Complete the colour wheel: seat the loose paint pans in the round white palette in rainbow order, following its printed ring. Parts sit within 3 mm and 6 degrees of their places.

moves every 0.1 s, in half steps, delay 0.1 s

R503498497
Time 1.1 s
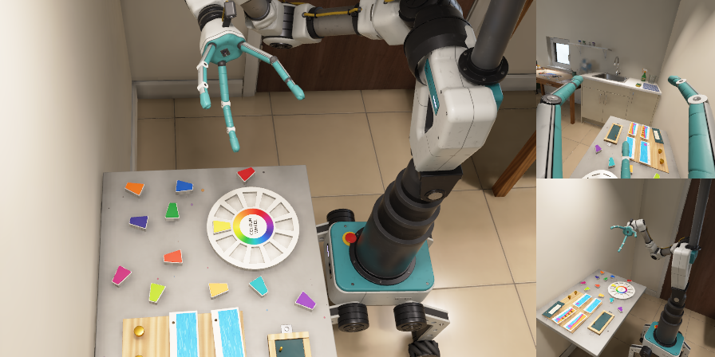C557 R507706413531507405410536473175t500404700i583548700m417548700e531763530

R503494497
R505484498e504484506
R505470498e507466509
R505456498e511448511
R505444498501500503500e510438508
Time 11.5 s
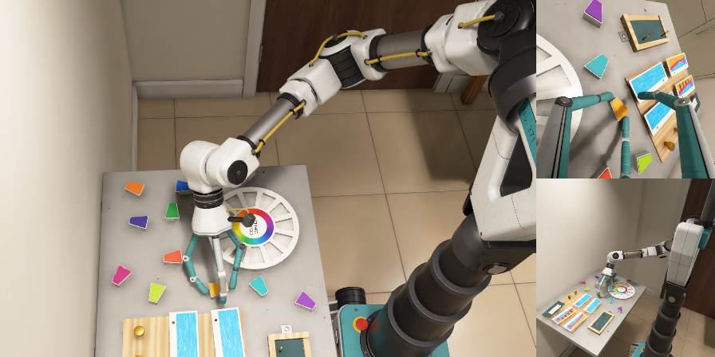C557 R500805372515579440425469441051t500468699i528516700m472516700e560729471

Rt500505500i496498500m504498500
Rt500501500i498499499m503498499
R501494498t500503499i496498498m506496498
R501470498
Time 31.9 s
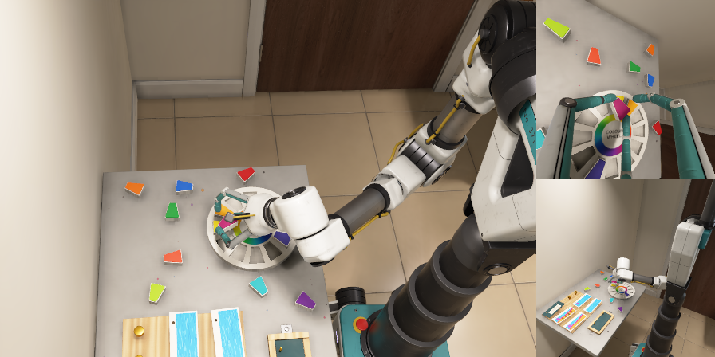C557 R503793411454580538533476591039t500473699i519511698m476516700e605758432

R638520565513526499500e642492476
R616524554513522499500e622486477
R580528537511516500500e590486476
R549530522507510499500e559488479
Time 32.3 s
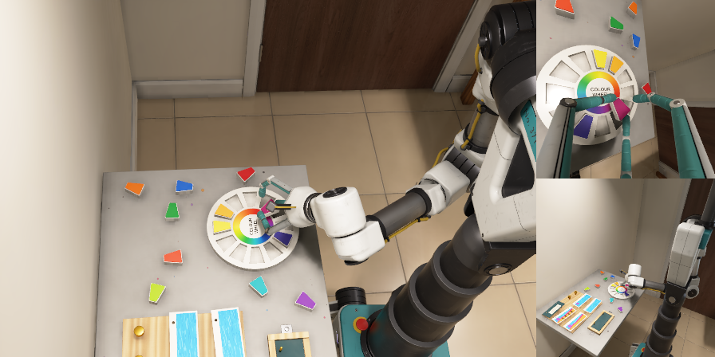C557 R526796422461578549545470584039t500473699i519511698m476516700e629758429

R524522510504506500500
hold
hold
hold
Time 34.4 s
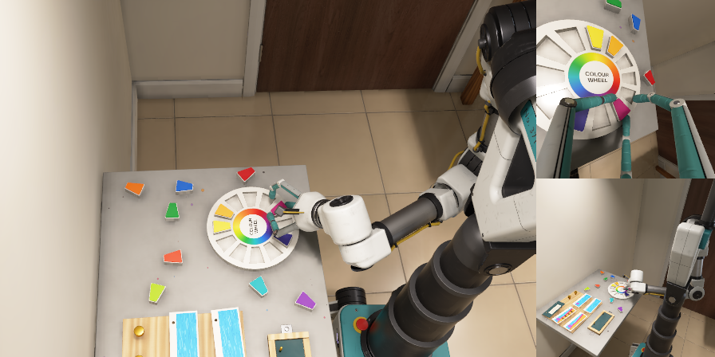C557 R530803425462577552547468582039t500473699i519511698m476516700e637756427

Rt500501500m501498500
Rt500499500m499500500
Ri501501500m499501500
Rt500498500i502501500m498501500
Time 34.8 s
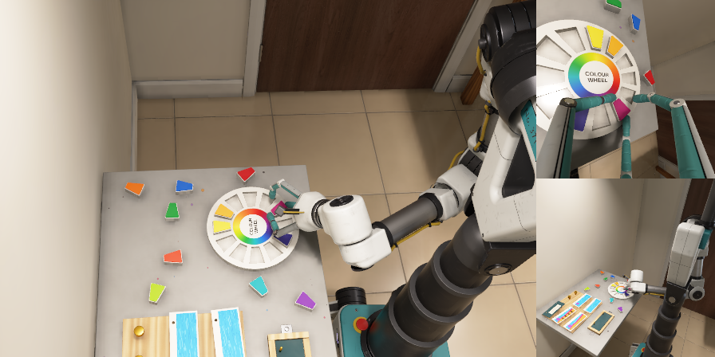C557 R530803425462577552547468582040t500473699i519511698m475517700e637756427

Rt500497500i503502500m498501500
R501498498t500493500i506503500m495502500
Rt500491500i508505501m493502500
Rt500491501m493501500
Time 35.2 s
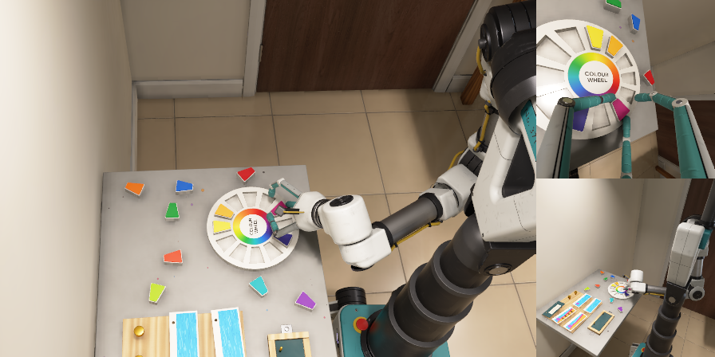C557 R530803425462577552547468582048t500470699i524514698m472518700e637756427

Rt500492501m494500500
Ri502501500m494500500
R501488498t500494501
R499476497t500494501
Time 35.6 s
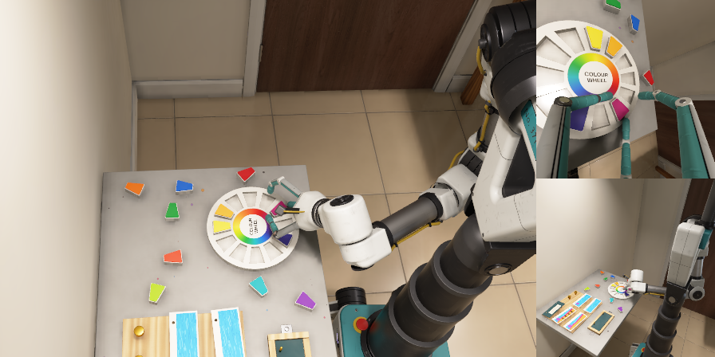C557 R530802425462577552547468582058t500465699i529517699m468519699e637756427

R488462502496502500500t500498500m498499500
R472456506492508503500t500503499i497498500m503499500e470506490
R436458519482518506500t500506499i495497499m507498499e436512476
R397466529475528507500t500503500i501500500m504499500e399516463
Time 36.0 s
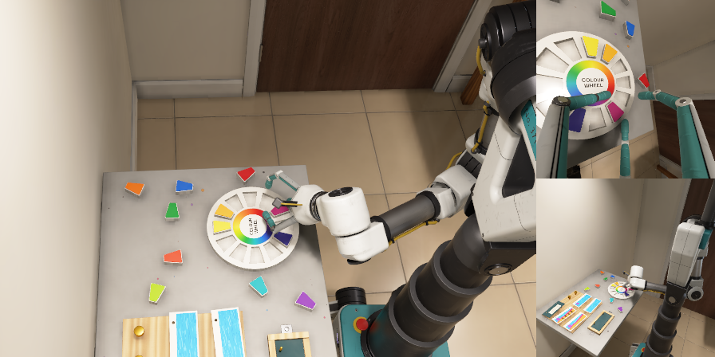C557 R528797426463578550549471582059t500463699i528516699m467518699e636756426

R366476538474540506500t500503500i499499500m503499500e360514447
R350486538477546503500t500500501i503502501m500500501e329504443
R344496537486552497500e305488433
R345506536497556492500t500499500e292464421
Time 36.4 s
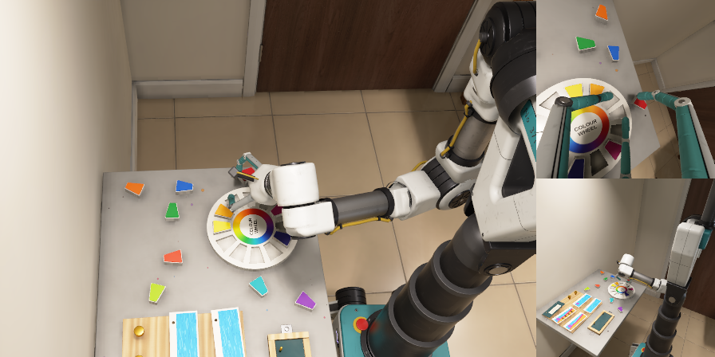C557 R506794432471584547568483572055t500466700i528516699m470517699e615759418

R354514529510554487500
R367520523517550485500
R397526518521540487500
R429532516517528490500
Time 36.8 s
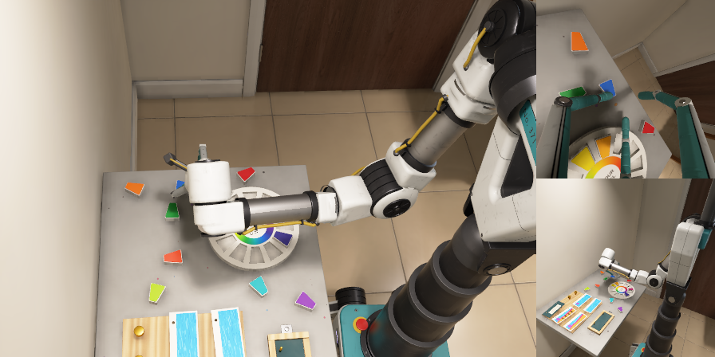C557 R481797438497582557586473544056t500465699i530517700m470517700e573748406

R461528510511516494500
hold
hold
hold
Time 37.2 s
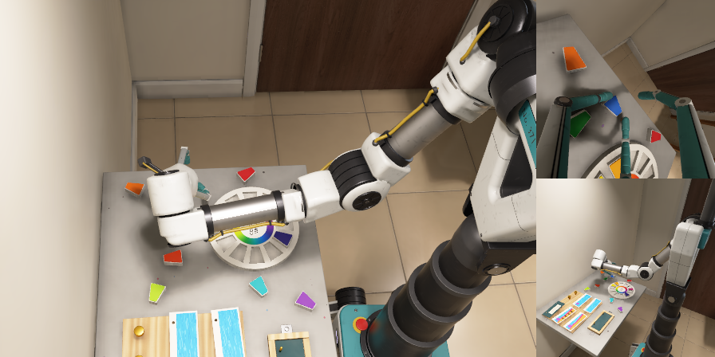C557 R477801440504579561588468536056t500465699i530517700m470517700e564743406

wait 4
R503496499
hold
hold
hold
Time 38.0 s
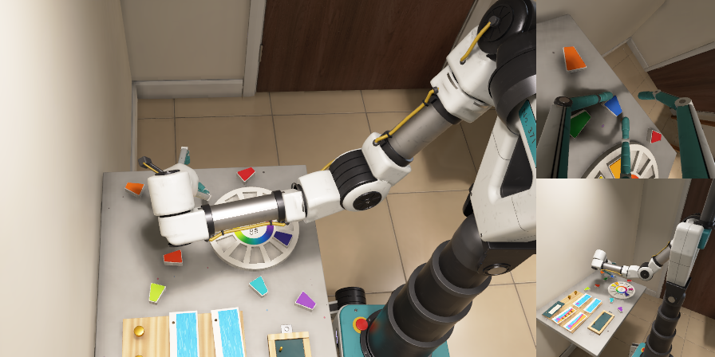C557 R477801440503579561588469536056t500465699i530517700m470517700e564743406

R501510498501498503500
R500522496
R502524496
R501516498
hold
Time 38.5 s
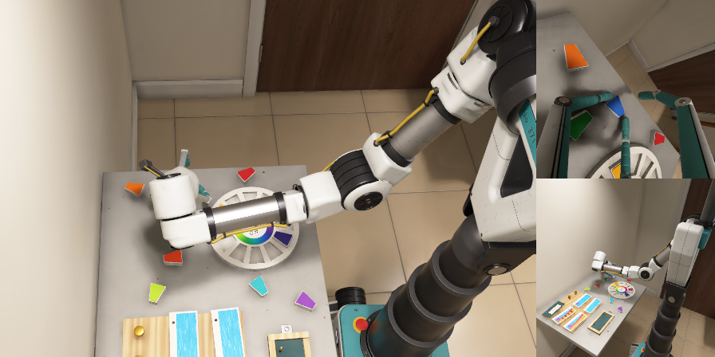C557 R476804440502579562588469537056t500465699i530517700m470517700e565743406

hold
R501498498
Rt500503500i497498500m503498500
Rt500505500i495497500m505497500
Rt500505500
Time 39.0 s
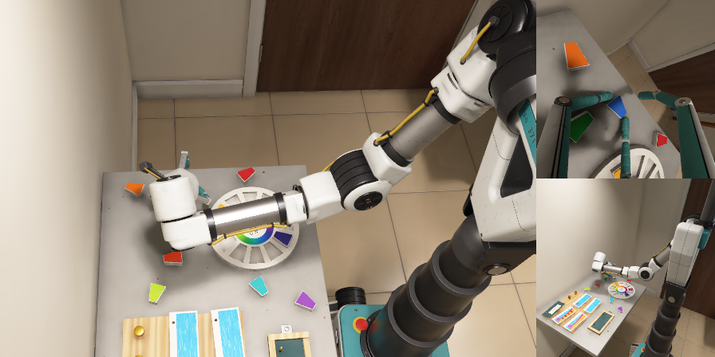C557 R476805440502579562588469537055t500466699i529517700m471517700e565743406

Rt500505500i495497500m505497500
Rt500505500m504498500
Rt500503499i496498499m505497499
R503492499t500503499i497498499m505496498
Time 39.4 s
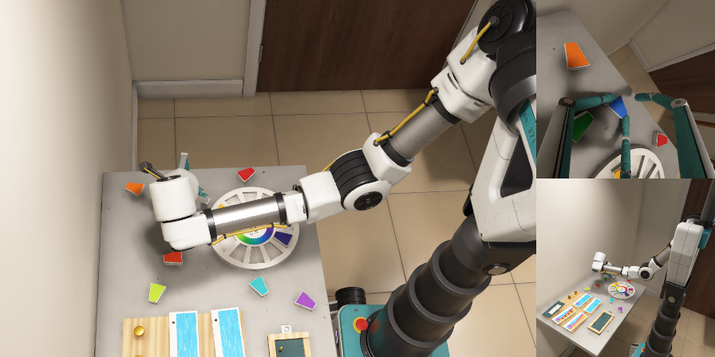C557 R476805440502579562588469537043t500471700i523513700m475515700e565743406

R503470499t500505499i495497499m507494498
R503448499m506494498
R503450497
hold
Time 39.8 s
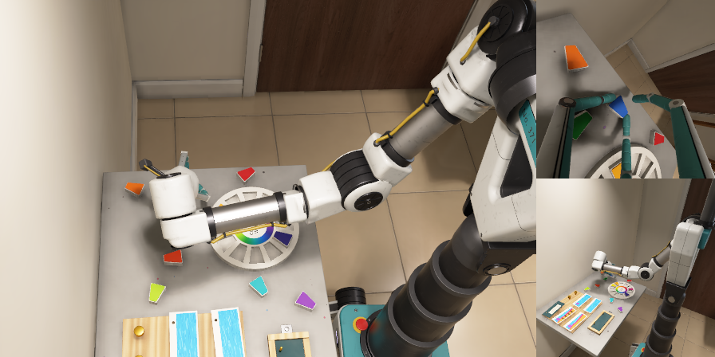C557 R476800440501579562588469537038t500472699i517510698m477515699e565743406

hold
Rm504493499
hold
hold
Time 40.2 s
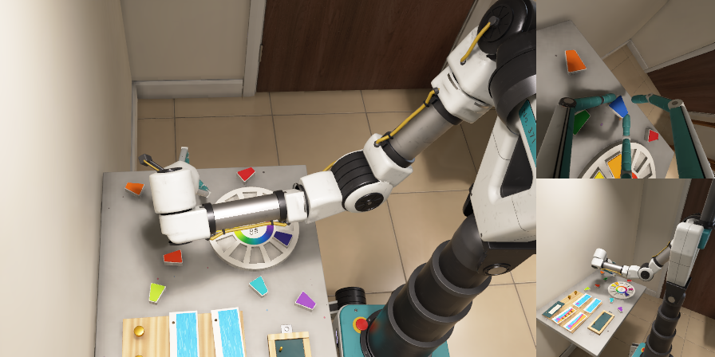C557 R476798440502579562588469537037t500472699i517510698m477515699e565743405

R503488497500498500500
R506480496496494500500
R515474491490484498500
R526474485484472498500
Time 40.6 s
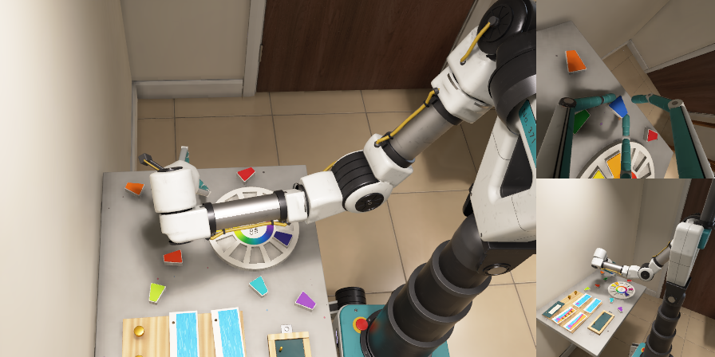C557 R477797439501579561587469538038t500472699i517510698m476515700e566744405

R543476474477456499500e578542515
R557478467470440499500e604550521
R569480459469426502500e625554532
R575484455468416504500
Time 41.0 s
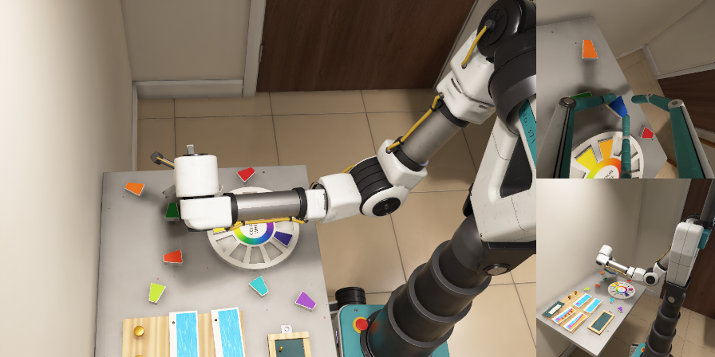C557 R481794435489586550576475560038t500472699i517510698m476515700e577750407

R578488452474410506500
R577488454478408511500e638532565
R578490452484408513500e636522580
R576492451489410515500e631512593
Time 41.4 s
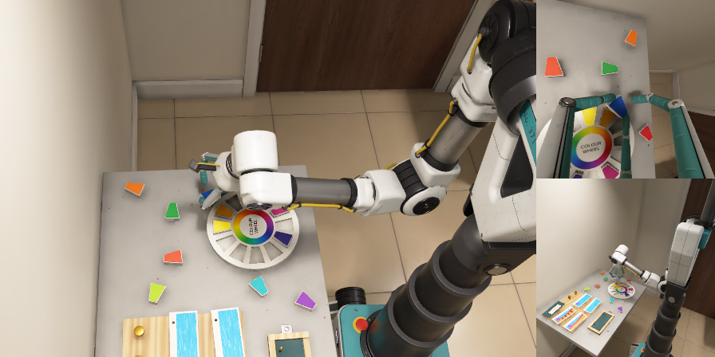C557 R492793426468592524538489592038t500472699i517510698m476515700e600757414

R575496449494410515500e623502600
R576500447498412516500e613490609
R574504446502412516500e604482616
R573508448506414518500e591472622
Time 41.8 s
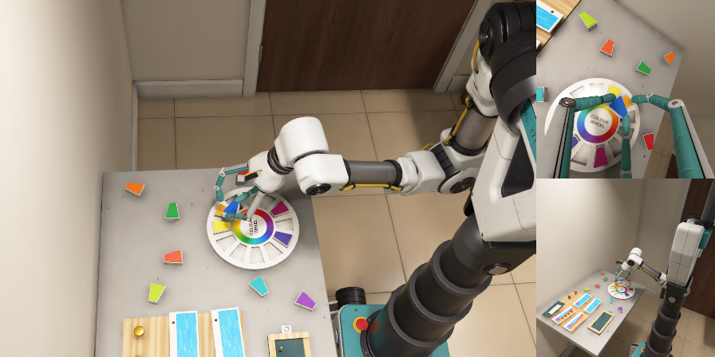C557 R504792416453589499487495599038t500472699i517510698m476515700e622758430

R571512447508416518500e576464624
R571514449509418519500e564456624
R569516448509424519500e549454617
R563518452509430519500e536454608
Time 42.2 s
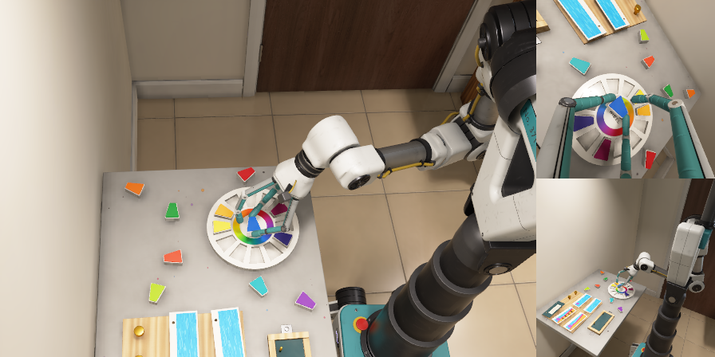C557 R517794406450583477439485578038t500472699i517510698m476515700e637751454

R551520460508442516500
R540522471505454513500
R525524480503470508500
R515524489502484505500
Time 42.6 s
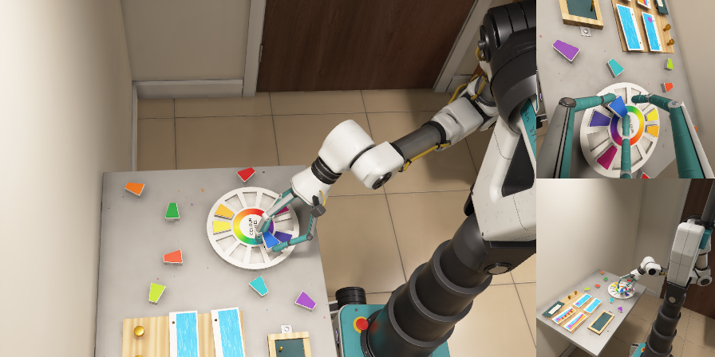C557 R524797399452581465420476555038t500472699i517510698m476515700e640747464

hold
R504508495
hold
hold
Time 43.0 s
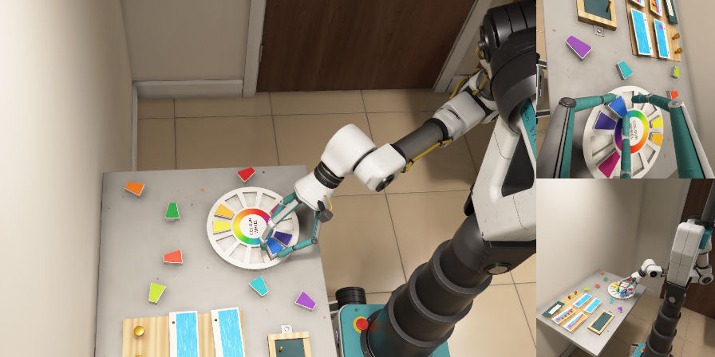C557 R526800397452580463417474549038t500472699i517510698m476515700e641745467

hold
hold
hold
R499498497
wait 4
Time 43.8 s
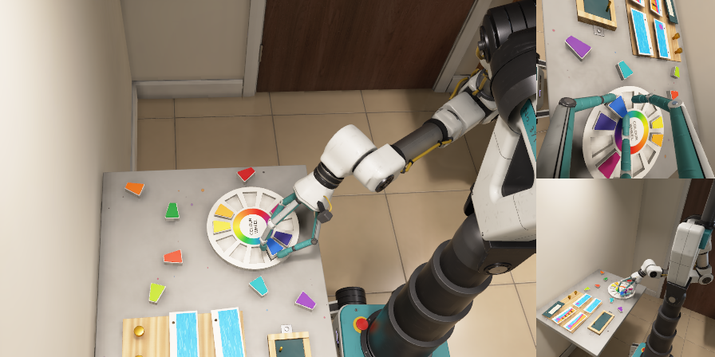C557 R526800397452580463417474549038t500472699i517510698m476515700e641745466

R499500497503498503500
R500502496505496504500
R500508496
R501510498
R501512498
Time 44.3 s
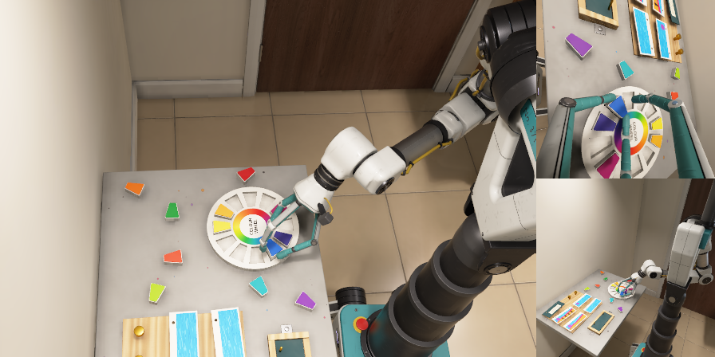C557 R526801397452580464417471548038t500472699i517510698m476515700e641746466

R501508498
R501504498
hold
hold
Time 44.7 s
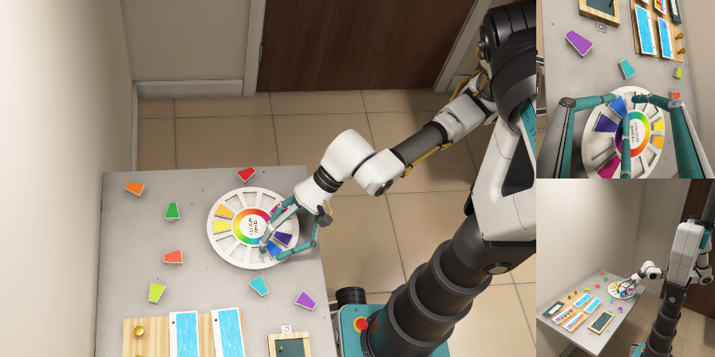C557 R526803397452580464417471547038t500472699i517510698m476515700e641746466

Rt500504500m504494499
Rt500501500m501498500
Rt500499500m500501500
R501496498i501501500m499501500
Rt500498500i502501500m498501500
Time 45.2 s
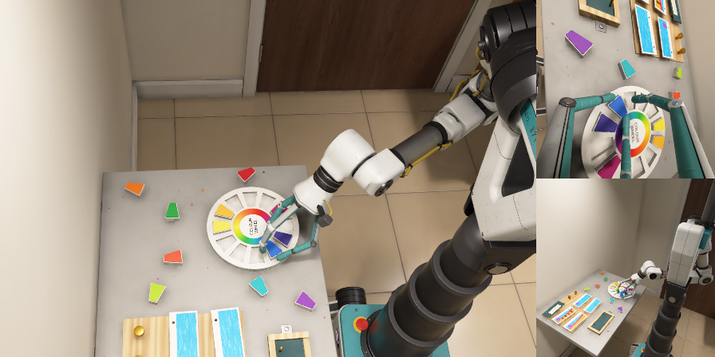C557 R526803397452580464417471547040t500471700i517510698m475516700e641746466

Rt500498500i503502500m498501500
Rt500495499i506503500m496502499
Rt500495500i510506501
Rt500497500i509505501m497501500
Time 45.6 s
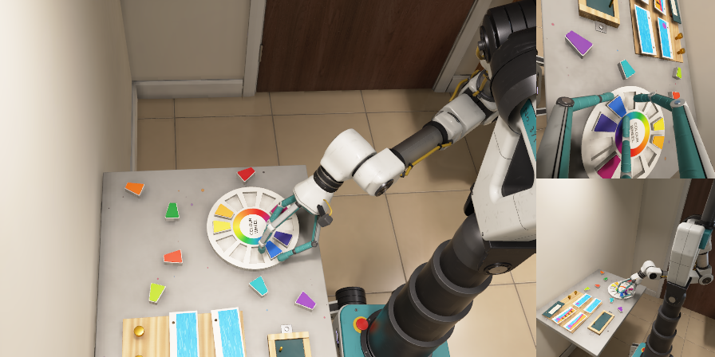C557 R526802397452580464417471548048t500467699i522513699m472517700e641746466

hold
hold
R501488498i501501500
R499474497t500499500i502501500m499500500
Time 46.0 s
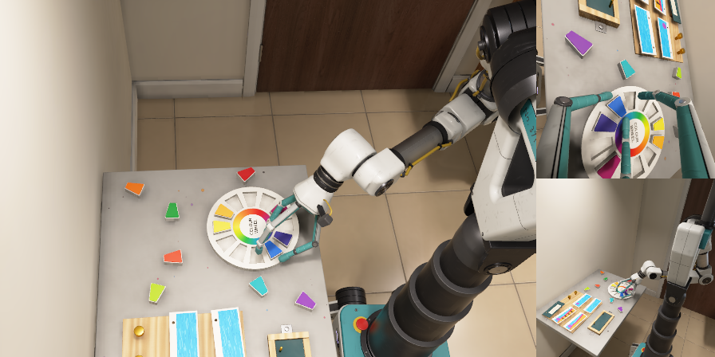C557 R526802397452580464417471547056t500465700i529517699m470518700e641746466

R492464494502502501500
R480460490502506501500
R448466474501514498500
R414472458502524496500
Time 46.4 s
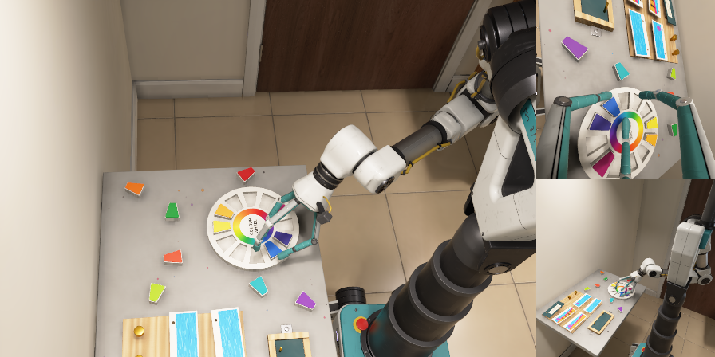C557 R524797396451580465418471549058t500464700i531518699m469518700e639746465

R381480442502532496500
R365486434504538495500
R356490430503540497500e371540356
R354496429503542499500e370522360
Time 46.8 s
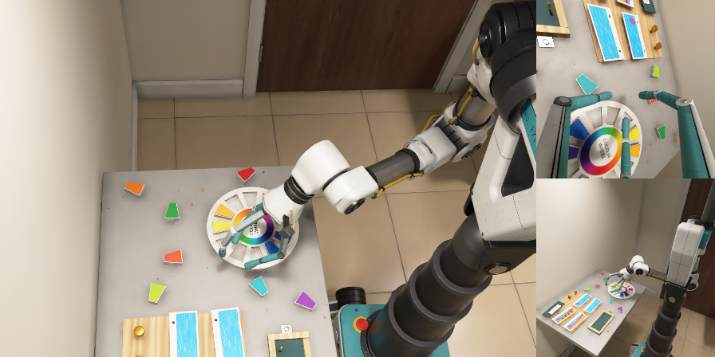C557 R504794388447581475427472563059t500464700i531518699m469518700e625756447

R352502428502542501500e371506367
R353508431502542501500
R360512431503538503500
R372516439502536505500
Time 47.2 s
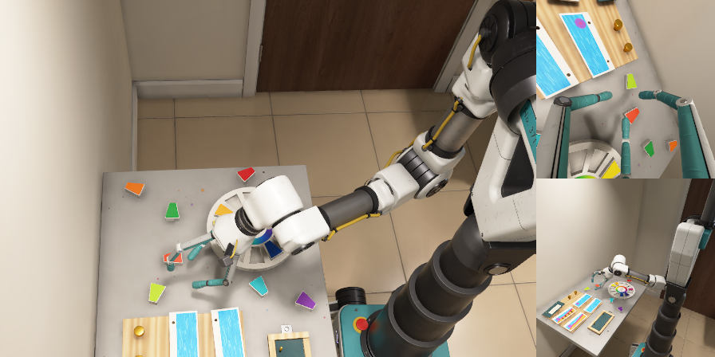C557 R479795378444582489444472578059t500464700i531518699m469518700e602758424

R405522452500526504500
R439528470500518504500
R469522485
hold
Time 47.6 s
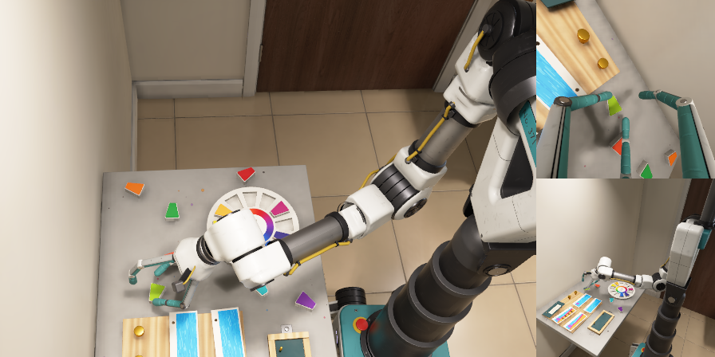C557 R463800371442581499457470585059t500464700i531518699m469518700e588754409

hold
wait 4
R503498499
R504498500
hold
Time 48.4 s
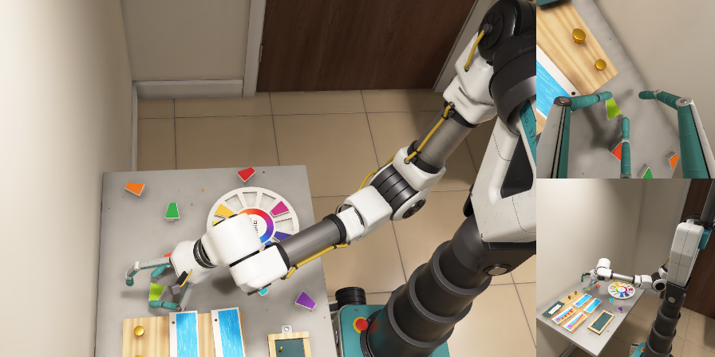C557 R462800371441581499458470586059t500464700i531518699m469518700e587753408

hold
hold
R502512494e495500507
R504526495498500499500
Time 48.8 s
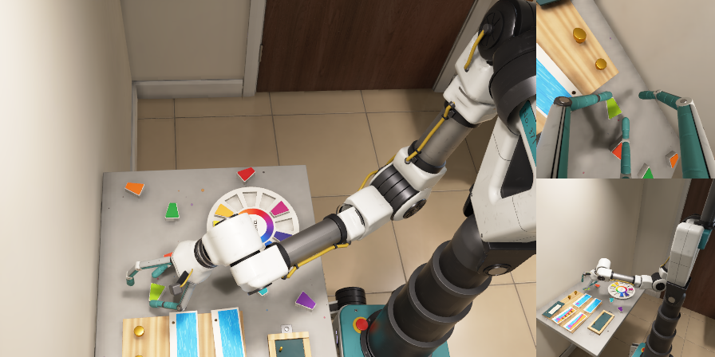C557 R462801371441581499458470586059t500464700i531518699m469518700e587754408

R504528495
R503520497
hold
hold
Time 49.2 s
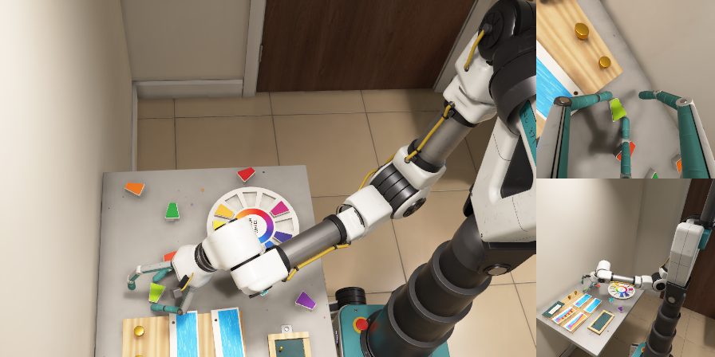C557 R462805370441581498458471586059t500464700i531518699m469518700e587754409

hold
Rt500503500i498499500m503498500
Rt500505500i496498500m505497500
Rt500505500i496498500
Rt500505500i496498500m505497500
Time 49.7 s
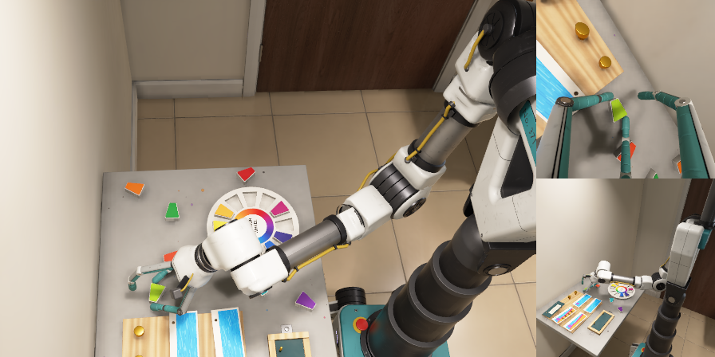C557 R462805370441581498458471586051t500468700i528516699m473516700e587754409

Rt500505500i496498500
Rt500501500i499499500m502499500
Rt500504499i496497499m506495498
hold
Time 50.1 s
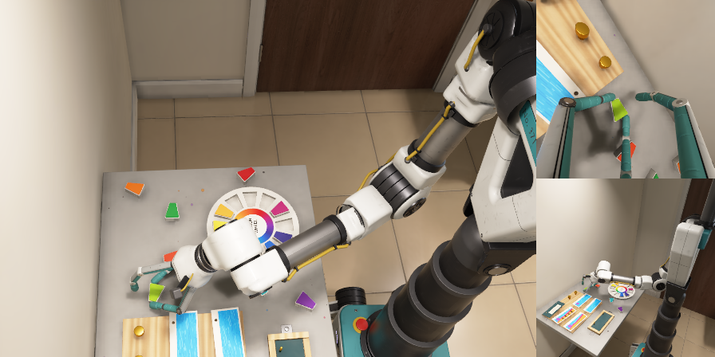C557 R462805370441581498458471586046t500470700i525514699m475516700e587754409

R503494499t500506499i495498499m506494498
R503470499
R501448498
R501450498
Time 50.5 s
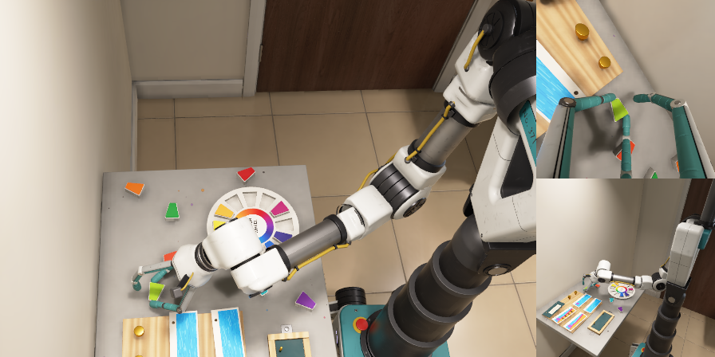C557 R462803371441581498458471586041t500472700i520512698m476515700e587754409

hold
R503488499
hold
hold
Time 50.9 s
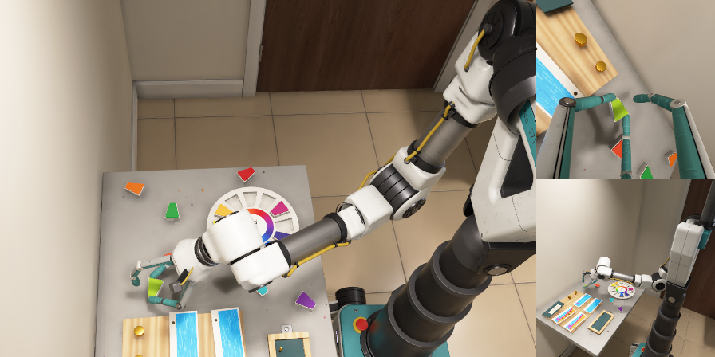C557 R462798371441581498458471586040t500472700i520512698m476516700e587753408

hold
R503488499503498499500
R504480500503496499500
R509476504507488499500m504493499
R515476511512480498500
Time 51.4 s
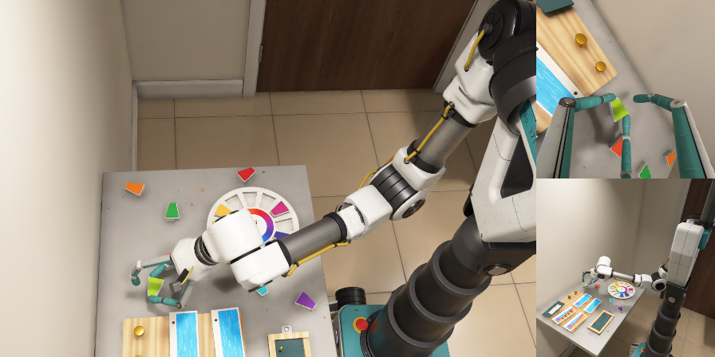C557 R462797371442581498457471585040t500472700i520512698m476516700e586753408

R525478519518466499500
R533480524523454497500e501508572
R543482533529440497500
R548484537533432494500
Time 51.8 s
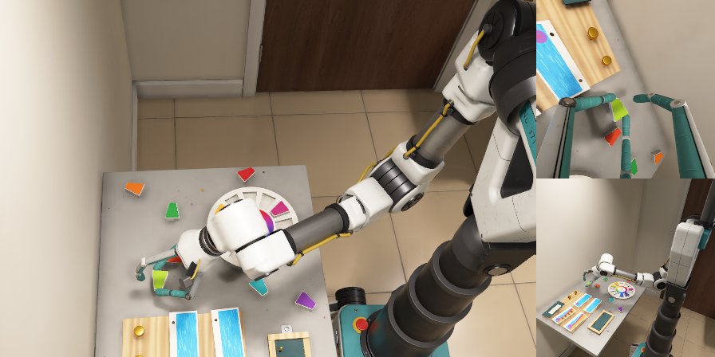C557 R466793373443582496443464574041t500472700i520512698m476515700e587754414

R551486538534426492500
R549486538532424491500
R549490538531420489500
R549492539528418485500e468476610
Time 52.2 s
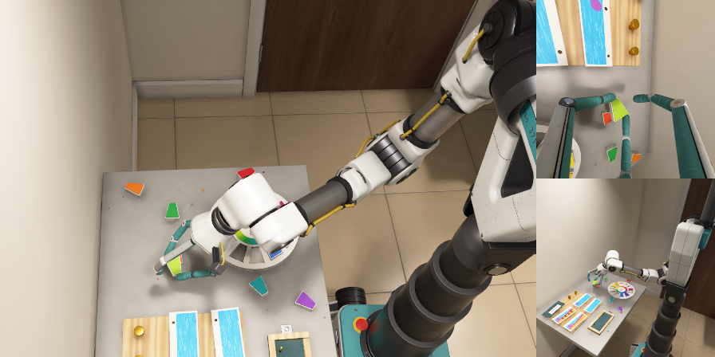C557 R474792379449585489419456538041t500472700i520512698m476515700e586755431

R549496539525416482500e460466609
R546496541520416478500
R547500539515414474500
R544502540510412471500
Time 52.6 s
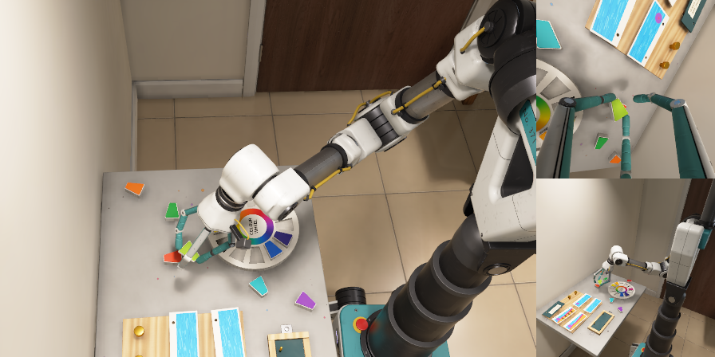C557 R483792385464591482408462489041t500472700i520512698m476515700e581750449

R544506540504410469500
R543508542497408464500
R542510539489408463500
R540512538481410462500
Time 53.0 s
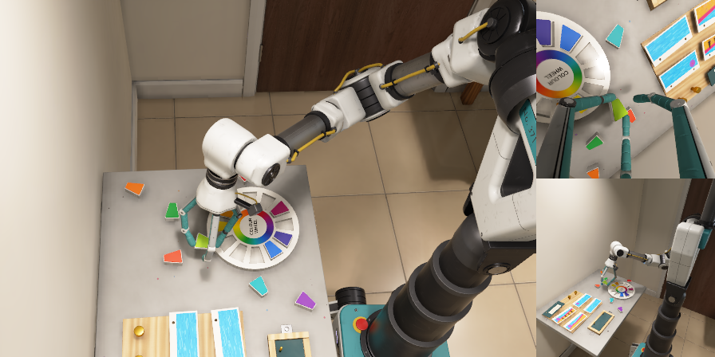C557 R492793392492596474421478443041t500472700i520512698m476515700e572742462

R538512535474416463500
R535514532471426464500
R528514522473440472500e452468495
R522516515479456478500e458470498
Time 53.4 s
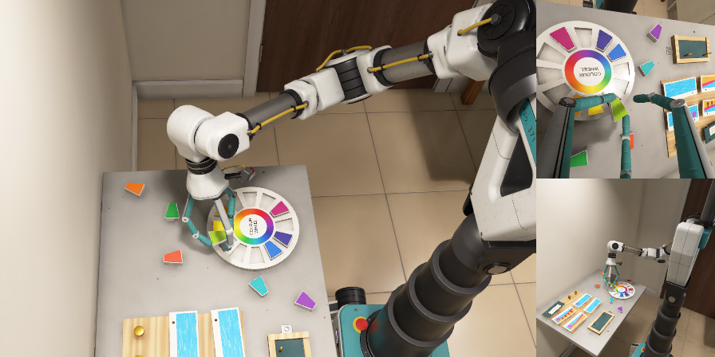C557 R501796398527590467453482414041t500472700i520512698m476515700e563734465

R515518511486472488500e472478499
R510520506e484488498
R506516502496494498500
hold
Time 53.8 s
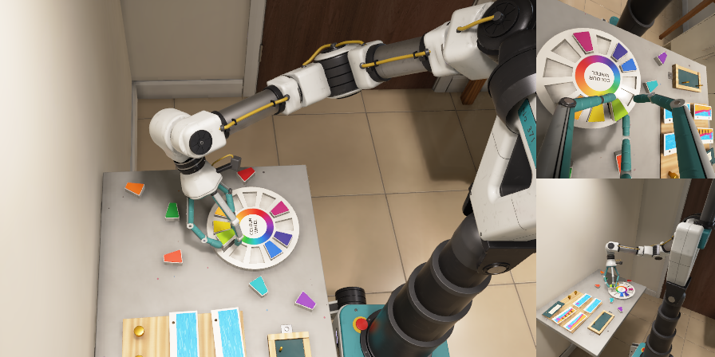C557 R504799400543583465469477408041t500472700i520512698m476515700e557730464

hold
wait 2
R503498497
R503500497497498501500
R503504497497496503500
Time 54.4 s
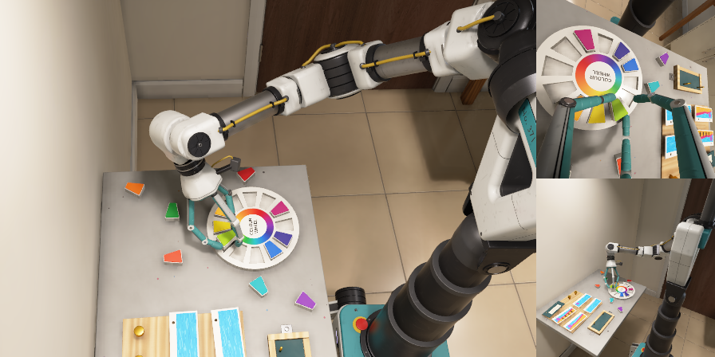C557 R504800400543583465470476408041t500472700i520512698m476515700e557730464

R503508497
R503512497
R503512497500500500500
R503510499
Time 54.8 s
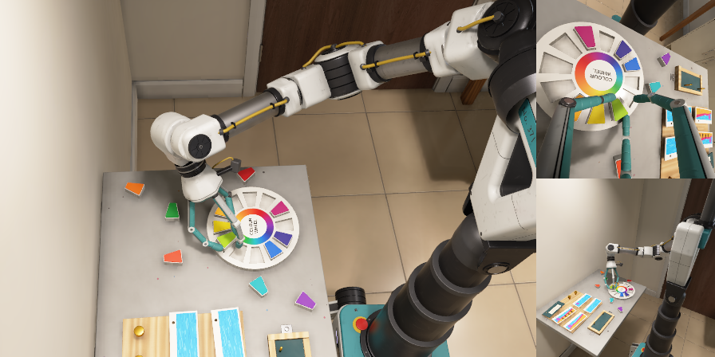C557 R505802400543583464472474408041t500472700i520512698m476515700e558731464

hold
hold
hold
Rt500503499m504495499
Rt500501500m501498500
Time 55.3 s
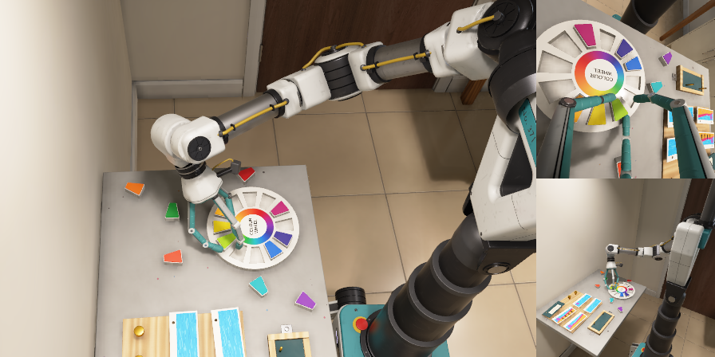C557 R505803400543583464472474408041t500472700i520512698m476515700e558731464

Rt500499500i501500500m499500500
Rt500499500i501501500m498501500
Rt500498500i502501500
Rt500498500i503502500m497501500
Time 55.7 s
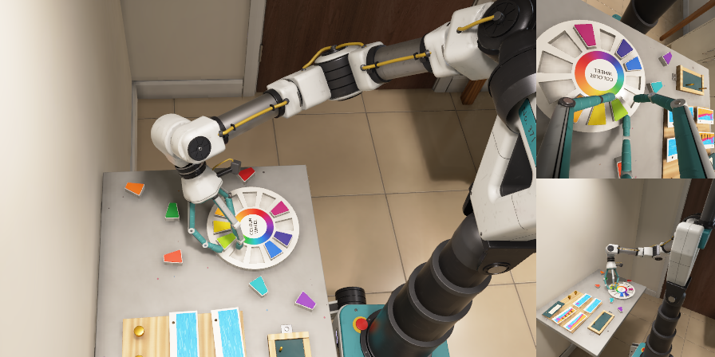C557 R505803400543583464472474408043t500470700i520512698m475516700e558731464

Rt500495500i507504500m494502500
Rt500493500i508504501m492503500
R501498498t500493500m492502500
Ri504502501m493501500
